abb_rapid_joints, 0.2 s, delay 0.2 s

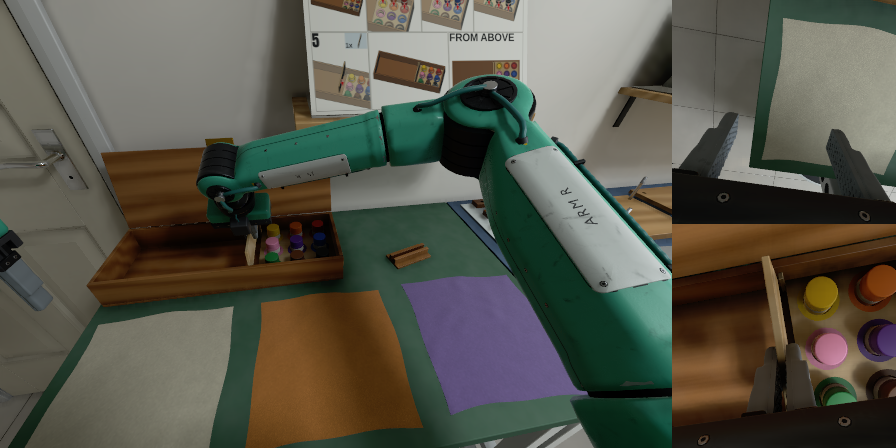R joints 112 6 -109 87 -93 72 -95, 648 71 88, 43 -2 -90, -5 -100 0, 5. L joints 130 70 -107 120 112 -101 47, 440 354 179, 0 -1 -100, -6 -100 1, 76. Torso joints 456. Base. Head -12 36. Camera 140 -16 463, 79 -17 -59, -21 -98 0
T_ROB_R: MoveAbsJ [111.9,5.7,-108.5,87.1,-92.9,71.9,-94.8], vmax, fine, tool0;
T_ROB_R: g_MoveTo 5.2;
T_ROB_L: MoveAbsJ [129.9,70.2,-107.0,120.5,111.9,-100.9,47.2], vmax, fine, tool0;
T_ROB_L: g_MoveTo 75.9;
Set_torso [456.5];
Set_base [0.0,0.0,0.0];
Set_head [-11.9,35.9];

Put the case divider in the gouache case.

T_ROB_R: MoveAbsJ [110.6,5.5,-109.4,87.6,-94.3,70.9,-93.7], vmax, fine, tool0;
T_ROB_R: g_MoveTo 0.0;
Set_base [-0.1,0.0,0.0];
Set_head [-11.8,36.0];
